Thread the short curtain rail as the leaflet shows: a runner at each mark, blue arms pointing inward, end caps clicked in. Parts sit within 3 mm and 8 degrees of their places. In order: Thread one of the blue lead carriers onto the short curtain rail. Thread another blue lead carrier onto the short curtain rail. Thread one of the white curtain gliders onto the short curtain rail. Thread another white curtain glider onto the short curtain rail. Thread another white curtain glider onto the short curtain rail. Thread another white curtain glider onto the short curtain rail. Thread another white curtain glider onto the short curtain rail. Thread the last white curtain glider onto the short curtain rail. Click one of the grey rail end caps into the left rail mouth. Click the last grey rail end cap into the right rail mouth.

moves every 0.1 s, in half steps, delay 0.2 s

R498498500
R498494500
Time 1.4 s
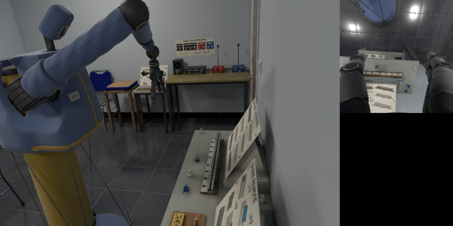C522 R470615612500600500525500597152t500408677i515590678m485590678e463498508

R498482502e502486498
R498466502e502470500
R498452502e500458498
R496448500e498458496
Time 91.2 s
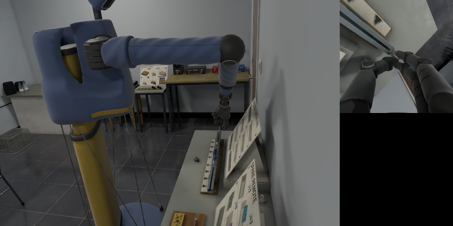C522 R566682617494594533460467586000t500495674i515506677m485503676e553540500

hold
hold
R497500499
hold
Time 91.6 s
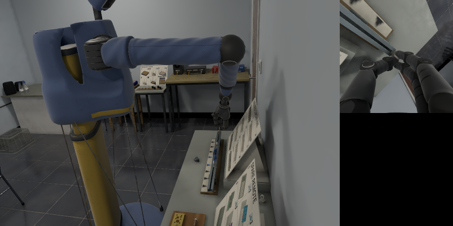C522 R566682617494594533460467586000t500495674i515506677m485503676e553540499

R497500499
R497498503494500502500
R497498503489500504500
R500496504486500503500
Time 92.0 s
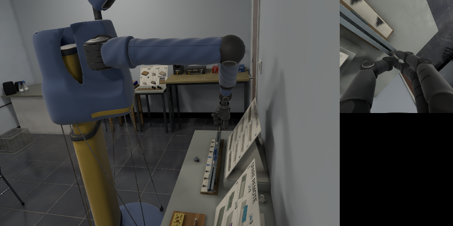C522 R566682616494594533460467586000t500495674i515506677m485503676e553540499

R499498503484500504500
R498498501484500504500
R498498501486500503500
hold
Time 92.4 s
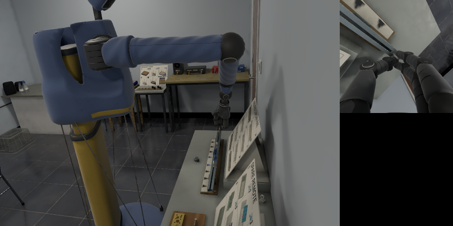C522 R566682616491596525461473588000t500495674i515506677m485503676e554538506

hold
R496498501498500501500
hold
hold
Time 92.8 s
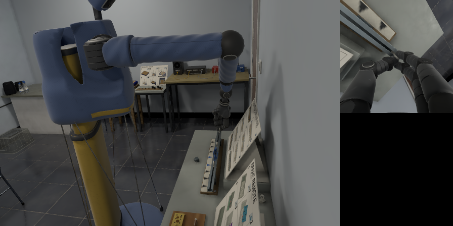C522 R566682616490598520462478590000t500495674i515506677m485503676e555537511

R497498497
R495498493
R496498491
R495498491
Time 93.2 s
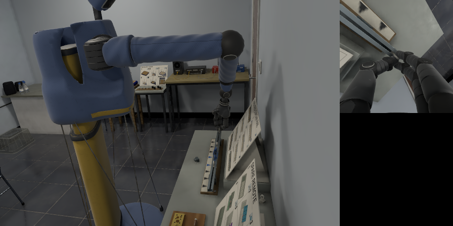C522 R565682616489598519462478590000t500495674i515506677m485503676e555537511

R494498490
R492498486
R491496478507500497500
R491496471517500494500
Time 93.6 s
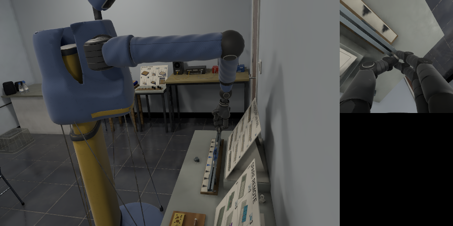C522 R565682613489598519462478590000t500495674i515506677m485503676e555537509

R488496462521500494500
R485496454519500495500e472516404
R484496448514500497500e472506415
R482496443e476502432
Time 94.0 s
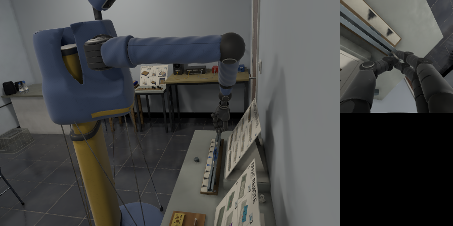C522 R563682607492596528461471588000t500495674i515506677m485503676e552539495

R482496441e477498440
R478496438
R480496443e472514438
R483496451e468528439
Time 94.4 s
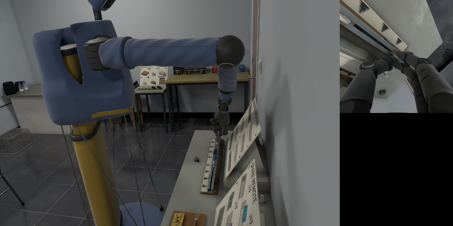C522 R560682596493594534460467586000t500495674i515506677m485502676e547539480

R489496466e477522457
R492496479e486510475
Ri500481490e494506490
Rt500522488
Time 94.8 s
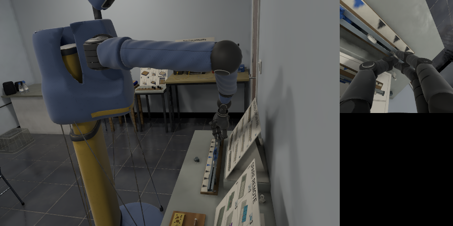C522 R557682585494594534461466586000t500495674i515506677m485502676e541541468

hold
R498496501
hold
hold
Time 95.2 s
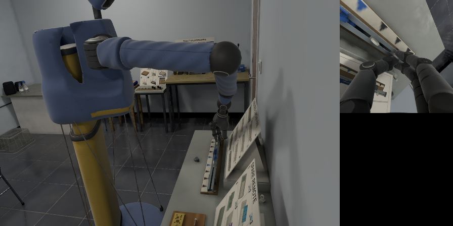C522 R557682584493594534461467586000t500495674i515506677m485502676e540542467

Rt500511494i500490495m500491496
Rt500500499i500499500m500499500
Rt500499500i500501500m500501500
Rt500498500i500502500m500503500
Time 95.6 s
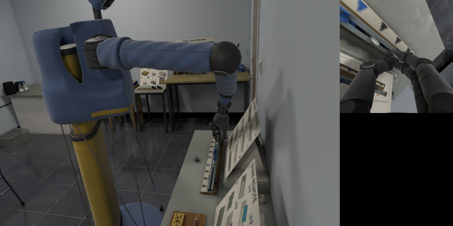C522 R557682584493594534461467586000t500495674i515506678m485503676e540542466

Rt500497500i500504500m500504500
Rt500492500i500509499m500510500
Rt500490501i500512499m500512501
Rt500490502m500510501
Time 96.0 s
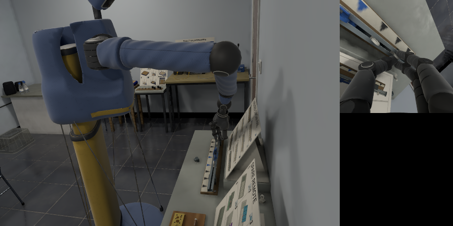C522 R557682584493594534460467586000t500491675i515509678m485505677e540542466

Rt500490503i500504501m500506501
Rt500490503m500503501
R498496501t500488503i500500501m500503501
R498484501t500488503m500503500
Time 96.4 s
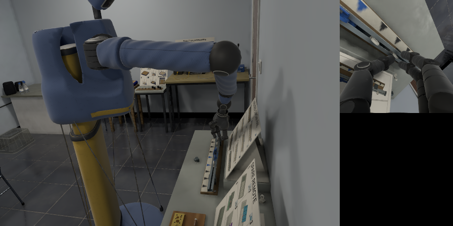C522 R557681584493594534460467586011t500485675i515520677m485517678e540542466

R498472501t500489503i500501500
R499460503t500496501
R498460501t500504499
R496470501t500506499e499480496
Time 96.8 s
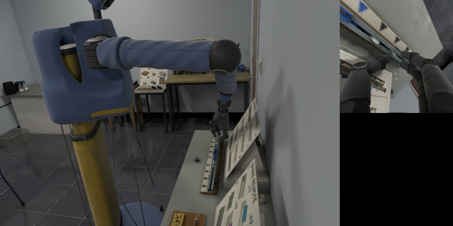C522 R557678584493594534461467586025t500473678i515520678m485520678e540540466

R497482503t500505499
hold
hold
hold
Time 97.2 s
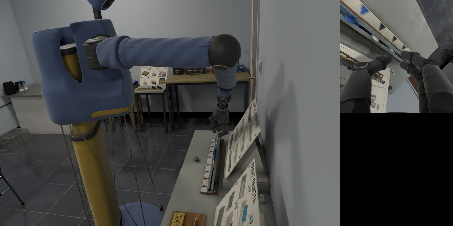C522 R557672584493594534460467586021t500477677i515521678m485520678e539536465

hold
R497482493497500499500
R493468477495502498500
R487470439489502494500
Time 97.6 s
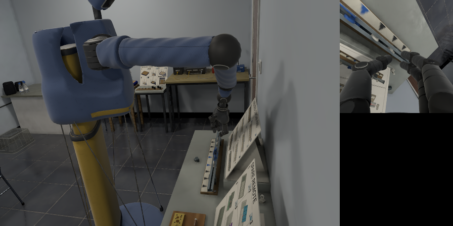C522 R557672584493594533461467586020t500478677i515521678m485520678e539536465

R479486401482504492500e467470446
R470498379483516494500e451482429
R466506372487532499500e436494411
R460510368492546501500e417508395
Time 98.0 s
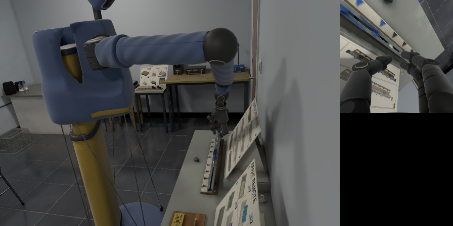C522 R554668568499597525462476589020t500478677i515521678m485520678e535530457

R457510371497556503500e405512391
R453508377502560506500e387516385
R452506381505562507500e382512393
R454508387505564509500e377510402
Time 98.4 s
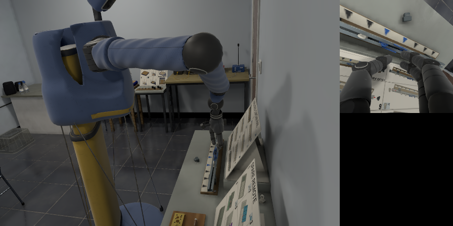C522 R546670540505598521495479598020t500478677i515521678m485520678e518531436

R457506392507564508500e373514409
R459504394507564508500e361518416
R458506390510564509500e353520419
R460506385511568511500
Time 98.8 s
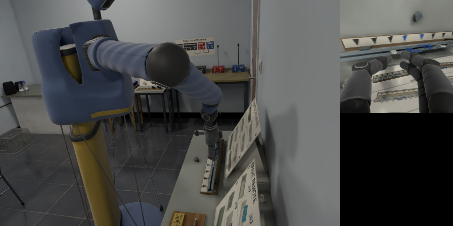C522 R538672516510597523541475588020t500478677i515521678m485520678e493533415

R469504379506572510500
R480504375502576510500
R506504376491576505500
R534504386481568501500
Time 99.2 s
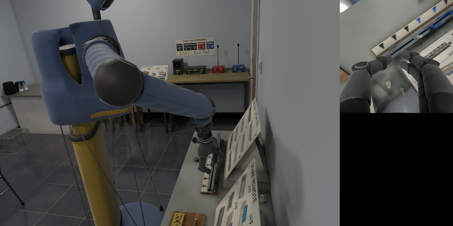C522 R531673491515596523580475555020t500478677i515521678m485520678e462537400

R565504424470548499500
R585506455461530498500
R589514475460520496500
R575530484466514494500e619522549
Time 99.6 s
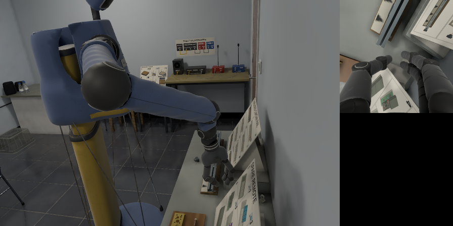C522 R540675470520598502596480519020t500478677i515521678m485520678e455538398

R548538490474508495500e584538541
R520534497
R507520502493500498500
hold
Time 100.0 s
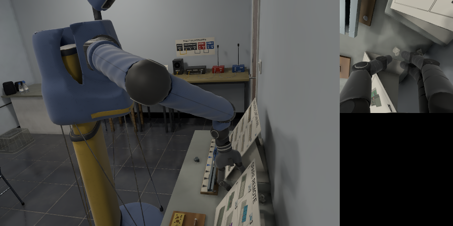C522 R553682465521596480597481513020t500478677i515521678m485520678e478541407

hold
hold
hold
hold
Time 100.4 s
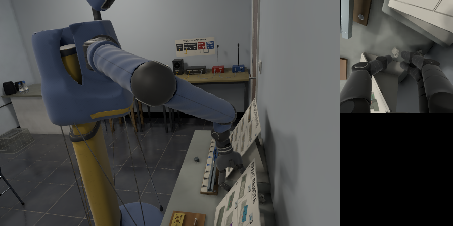C522 R554684465521595478597481514020t500478677i515521678m485520678e482542409

R499496503
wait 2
R499504503500498500500
R501512502500496500500
R501522502500496500500
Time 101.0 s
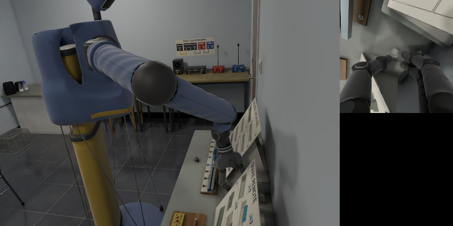C522 R554684465522595478597481514020t500478677i515521678m485520678e483542409

R502528499502496499500
R502528499
R502524499
R503516501500500500500
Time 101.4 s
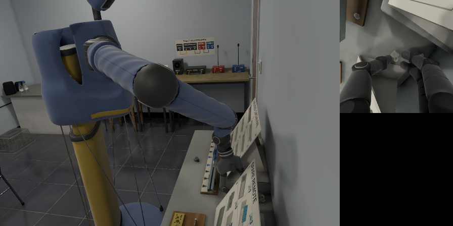C522 R555690465522595480597481517020t500478677i515521678m485520678e483544410

R501508502
hold
hold
Rt500505500i500495500m500496500
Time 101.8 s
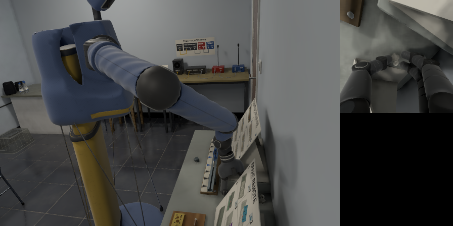C522 R556693465522596480597482517020t500478677i515521678m485520678e485546411

Rm500495500
Rt500505500i500494500
Rt500505500i500494500m500495500
Rt500505500i500494500m500495500
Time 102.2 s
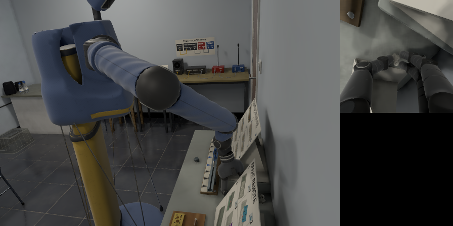C522 R555693465522595480597481517013t500482677i515517678m485517678e485546410

Rt500505500i500494500m500495500
Rt500505500i500494500m500495500
Rt500505500m500495500
Rt500501500i500498500m500499500
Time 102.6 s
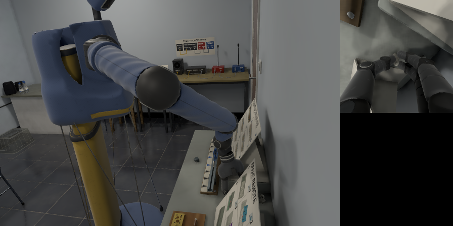C522 R555693465522595480597481517001t500488677i515510678m485512678e485546410

Rt500510495i500492496m500492496
Rt500520489i500485492m500485492
Rt500525485i500480489m500480490
Ri500482491
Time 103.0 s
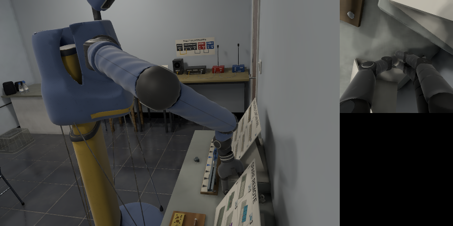C522 R555693465522595480597481517000t500492675i515505677m485508677e485546410

hold
Rt500521488
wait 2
R494480502
R485462506500502500500e486484491
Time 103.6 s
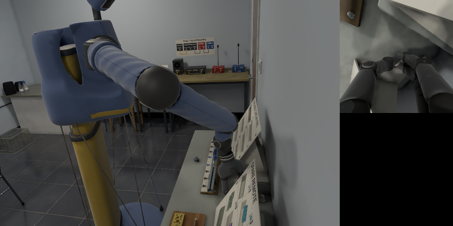C522 R555693465522595480597481517000t500495674i515503676m485507677e485546410

R460440513501506497500e467476481
R434428523502512495500
R406432530503512497500
R393444533504508499500
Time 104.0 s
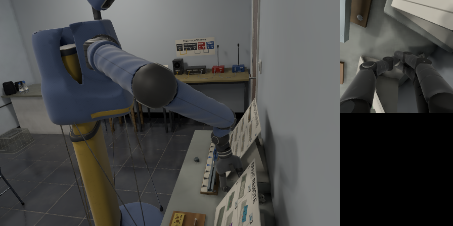C522 R552686466522595480597481515000t500495674i515503676m485507677e481543408

R386466531503488507500
R382486528501466515500
R386506520502448521500e427500477
R390520514502438523500e426500479
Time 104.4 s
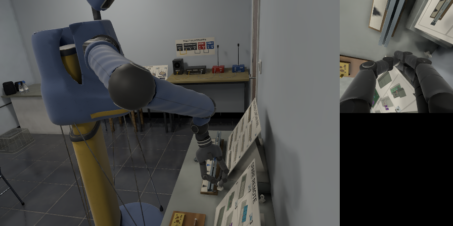C522 R531675472523596482597479512000t500495674i515503676m485507677e467542402

R391528512505442518500
R393536511508456510500
R416546509508474503500
R449554507504486500500
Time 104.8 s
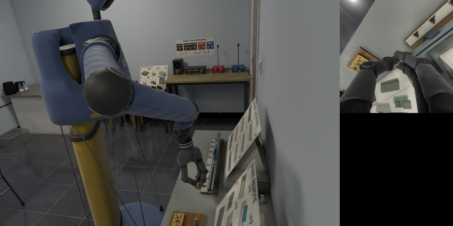C522 R508679475515598491586491549000t500495674i515503676m485507677e452542397

R478546504503494501500
R492532501
R496516501
R496508501
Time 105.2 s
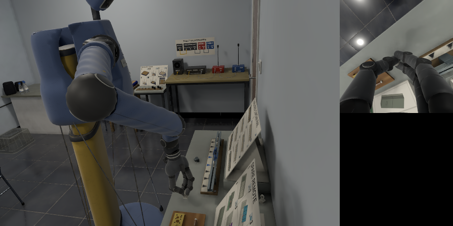C522 R496689476514599496579491560000t500495674i515503676m485507677e446544396

R499504503
R499504503
R498502501e487506499
R498500501
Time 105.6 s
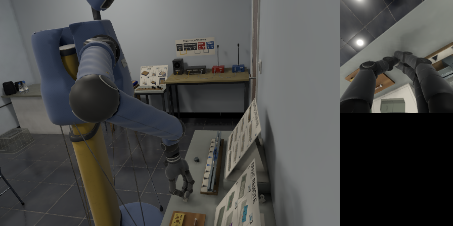C522 R496692476514599496579491560000t500495674i515503676m485507677e447545396

R496500501
hold
hold
hold
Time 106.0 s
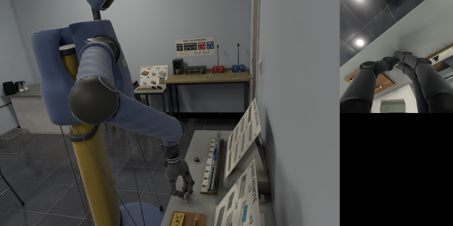C522 R496693476514599496579491560000t500495674i515503676m485507677e446546396

Rt500511494i500491496m500491496
Rt500501500i500499500m500499500
Rt500499500i500501500m500501500
Rt500498500i500503500m500502500
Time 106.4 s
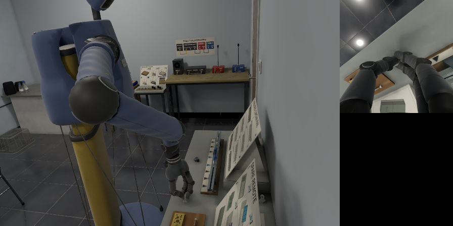C522 R496693476514599496579491560000t500495674i515503676m485507677e446546396

Rt500497499i500504499m500503499
Rt500492500i500510500m500508500
Rt500488501i500513501m500513500
Rt500489502i500511502m500510501
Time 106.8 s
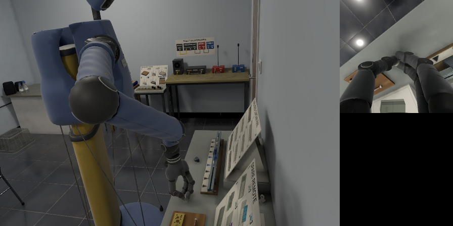C522 R496693476514599496579491560000t500491674i515507676m485511677e446546396

Ri500507502m500504501
Ri500504501
R499490503t500498500
R498478501t500499501
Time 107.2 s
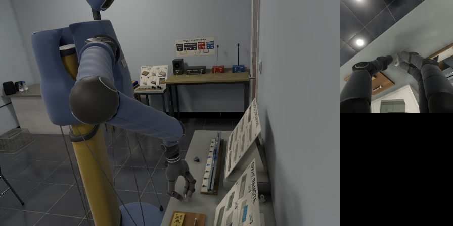C522 R496693476514599496579491560018t500480676i515519678m485521678e446546396

R498466501
R499458503
R499462503
R499472503500500500500
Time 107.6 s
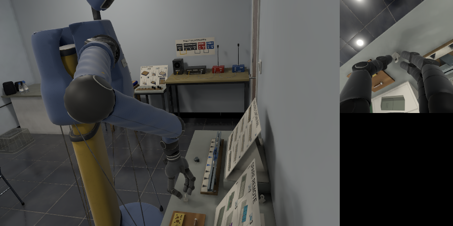C522 R495689476514599496579491560020t500478677i515520678m485520678e444545395

R499484503
R499492503
hold
hold
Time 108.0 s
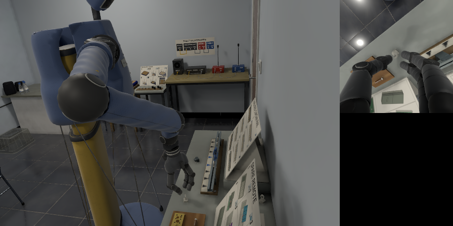C522 R496684476514599497579491560020t500478677i515520678m485520678e440543395

R497490503498490501500
R497482503494476502500
R498482501490456502500
R500486500484436504500
R498490501483424506500
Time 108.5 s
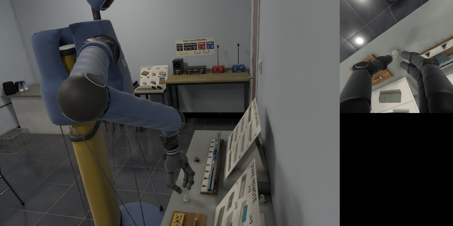C522 R495682476514599496574492567019t500478677i515520678m485520678e440543395

R499492503482420509500
R498494501482420509500
R496496501482420509500
R497496503483420511500
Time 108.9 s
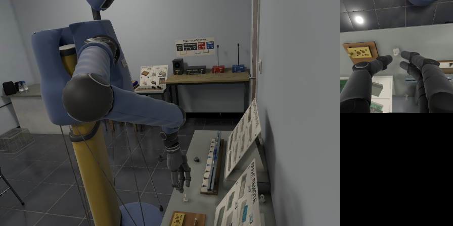C522 R496680476513599492532503595019t500478677i515521678m485520678e444544395

R499496503482420513500e535504508
R499496503482420513500
R499498503483420513500
R496498501484420515500e526502507
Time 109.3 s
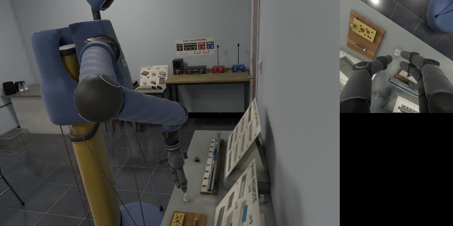C522 R495680476512598487473516595019t500478677i515521678m485520678e450545397

R496494501485420517500
R498492501483416517500
R498494501484418519500
R499498503484422519500
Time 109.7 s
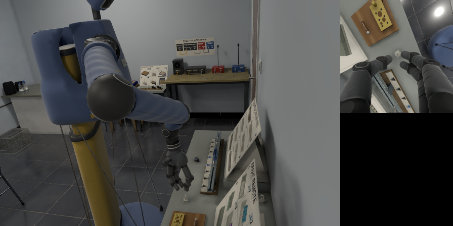C522 R495680475511598483425519563019t500478677i515521678m485520678e457546399

R499498503484422519500e537504514
R497496503484420521500
R498494501485420523500
R496496501485422523500
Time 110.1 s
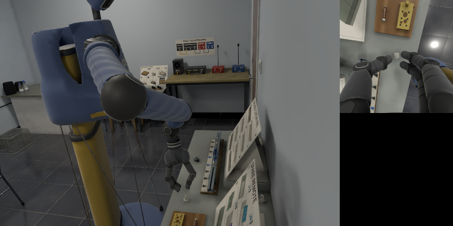C522 R495680475509597477401511507019t500478677i515521678m485520678e465548401

R497498503486424525500
R497496503486422525500e530504512
R499496503487422527500
R499496503488424526500
